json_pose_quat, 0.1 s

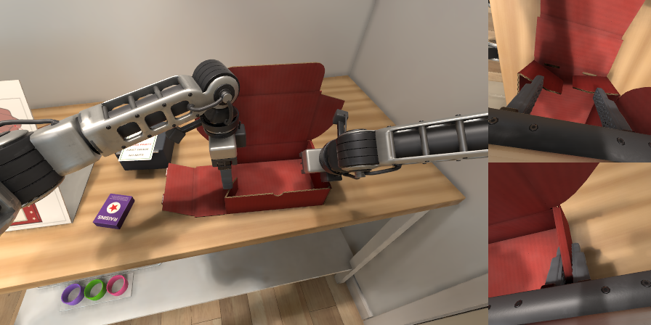R 485 -206 35, 56 2 -83, 3 -100 0, 9. L 454 11 78, 0 -2 -100, 100 4 0, 77. Base. Head -4 49. Camera 115 -5 485, 66 -5 -75, -7 -100 0
{"right": {"position": [0.485, -0.206, 0.035], "rotation": [0.005, -0.956, -0.015, -0.293], "gripper": 0.009}, "left": {"position": [0.454, 0.011, 0.078], "rotation": [0.008, 0.691, 0.722, -0.008], "gripper": 0.077}, "base": [0.000, 0.000, 0.000], "head": [-0.071, 0.856]}

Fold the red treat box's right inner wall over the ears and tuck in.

{"right": {"position": [0.485, -0.207, 0.026], "rotation": [0.005, -0.958, -0.013, -0.285], "gripper": 0.008}, "left": {"position": [0.450, 0.013, 0.060], "rotation": [0.001, 0.695, 0.719, -0.001], "gripper": 0.078}, "head": [-0.070, 0.854]}
